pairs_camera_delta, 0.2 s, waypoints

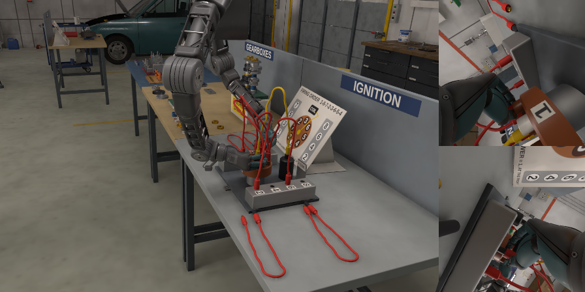R 159 3 1543, -65 41 -64, 76 29 -58, 12, tips 7 32 124, 24 59 126, 4 60 125, -13 55 122. L 154 54 1351, 88 -6 48, -46 -40 79, 8, tips 10 -32 124, 20 -55 126, 6 -54 127, -13 -48 122. Base. Camera 1500, 2 -92 -39

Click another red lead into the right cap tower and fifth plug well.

R: position x=-2 y=+1 z=+1 rotation rx=+0.2 ry=-0.1 rz=+0.1 grip=-12 thumb thumb_x=+12 thumb_y=+40 thumb_z=-19 index index_x=-5 index_y=-24 index_z=-11 middle middle_x=+1 middle_y=-10 middle_z=-5 ring ring_x=+1 ring_y=-7 ring_z=-3 | L: position x=-2 y=+7 z=+1 rotation rx=-0.2 ry=-0.3 rz=+1.0 grip=-8 thumb thumb_x=+9 thumb_y=-38 thumb_z=-17 index index_x=-1 index_y=+23 index_z=-11 middle middle_x=-1 middle_y=+14 middle_z=-7 ring ring_x=+2 ring_y=+5 ring_z=-3 | base forward=+0 left=+0 turn_left=+0.0
